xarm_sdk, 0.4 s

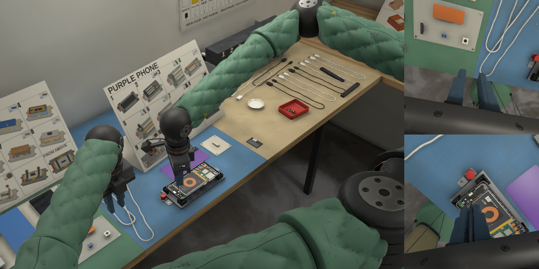R 648 235 79, 0 0 -100, 91 -41 0, 9. L 630 450 141, 0 0 -100, 7 -100 0, 20. Base. Camera -92 758 994, 59 -49 -64, -64 -77 0
right.set_servo_cartesian([648.3, 234.6, 78.8, 179.9, -0.1, 65.7])
right.set_gripper_position(66)
left.set_servo_cartesian([630.2, 450.0, 140.6, 180.0, 0.0, 3.9])
left.set_gripper_position(155)
base.move(0.0, 0.0, 0.0)

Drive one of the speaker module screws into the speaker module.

right.set_servo_cartesian([650.7, 235.2, 79.3, 180.1, 0.0, 117.5])
right.set_gripper_position(3)
left.set_servo_cartesian([630.3, 450.0, 140.5, 180.0, 0.0, 3.9])
